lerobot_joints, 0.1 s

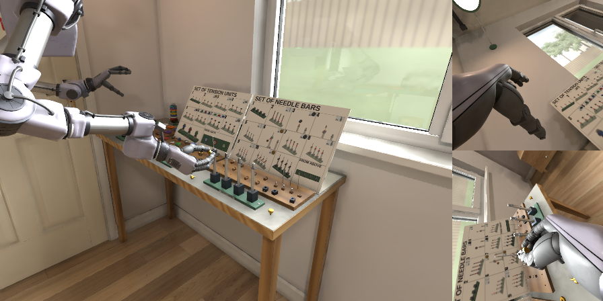R joints -37 39 119 139 38 26, 378 -401 128, 98 18 1, 15 -77 -61, 7, tips 15 36 123, 22 59 125, 5 57 125, -12 43 55, -28 40 51. L joints -58 15 135 1 28 -1, 289 257 288, 92 -15 -37, -34 20 -92, 96, tips 15 12 123, 26 -105 124, 5 -106 125, -16 -106 122, -40 -102 103. Torso joints 610. Base. Camera -10 -1086 434, 52 78 -35, 84 -55 1
{"right_j1.pos": -37.0, "right_j2.pos": 38.7, "right_j3.pos": 119.2, "right_j4.pos": 139.0, "right_j5.pos": 37.6, "right_j6.pos": 25.7, "right_grip.pos": 8, "right_thumb_x.pos": 15.3, "right_thumb_y.pos": 35.7, "right_thumb_z.pos": 123.3, "right_index_x.pos": 21.5, "right_index_y.pos": 59.1, "right_index_z.pos": 125.0, "right_middle_x.pos": 5.0, "right_middle_y.pos": 57.3, "right_middle_z.pos": 124.6, "right_ring_x.pos": -11.8, "right_ring_y.pos": 43.1, "right_ring_z.pos": 55.3, "right_little_x.pos": -27.7, "right_little_y.pos": 39.9, "right_little_z.pos": 50.9, "left_j1.pos": -57.6, "left_j2.pos": 14.9, "left_j3.pos": 135.1, "left_j4.pos": 0.9, "left_j5.pos": 28.4, "left_j6.pos": -0.8, "left_grip.pos": 100, "left_thumb_x.pos": 15.0, "left_thumb_y.pos": 12.0, "left_thumb_z.pos": 123.1, "left_index_x.pos": 25.9, "left_index_y.pos": -105.5, "left_index_z.pos": 124.4, "left_middle_x.pos": 5.0, "left_middle_y.pos": -106.2, "left_middle_z.pos": 125.3, "left_ring_x.pos": -16.1, "left_ring_y.pos": -106.3, "left_ring_z.pos": 121.7, "left_little_x.pos": -39.7, "left_little_y.pos": -102.0, "left_little_z.pos": 103.2, "t1.pos": 610.4, "forward.pos": 0.0, "left.pos": 0.0, "turn_left.pos": 0.0}

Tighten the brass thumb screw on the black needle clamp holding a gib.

{"right_j1.pos": -38.1, "right_j2.pos": 46.4, "right_j3.pos": 120.1, "right_j4.pos": 151.8, "right_j5.pos": 36.2, "right_j6.pos": 31.4, "right_grip.pos": 0, "right_thumb_x.pos": 16.2, "right_thumb_y.pos": 43.7, "right_thumb_z.pos": 120.9, "right_index_x.pos": 21.5, "right_index_y.pos": 55.4, "right_index_z.pos": 123.7, "right_middle_x.pos": 5.0, "right_middle_y.pos": 53.9, "right_middle_z.pos": 123.3, "right_ring_x.pos": -11.6, "right_ring_y.pos": 42.3, "right_ring_z.pos": 55.9, "right_little_x.pos": -27.5, "right_little_y.pos": 40.0, "right_little_z.pos": 50.8, "left_j1.pos": -57.7, "left_j2.pos": 14.9, "left_j3.pos": 135.2, "left_j4.pos": 1.2, "left_j5.pos": 28.4, "left_j6.pos": -1.1, "left_grip.pos": 100, "left_thumb_x.pos": 15.0, "left_thumb_y.pos": 11.9, "left_thumb_z.pos": 123.1, "left_index_x.pos": 25.9, "left_index_y.pos": -105.4, "left_index_z.pos": 124.4, "left_middle_x.pos": 5.0, "left_middle_y.pos": -106.2, "left_middle_z.pos": 125.3, "left_ring_x.pos": -16.1, "left_ring_y.pos": -106.3, "left_ring_z.pos": 121.7, "left_little_x.pos": -39.7, "left_little_y.pos": -102.0, "left_little_z.pos": 103.2, "t1.pos": 610.3, "forward.pos": -0.1, "left.pos": -0.2, "turn_left.pos": 0.0}
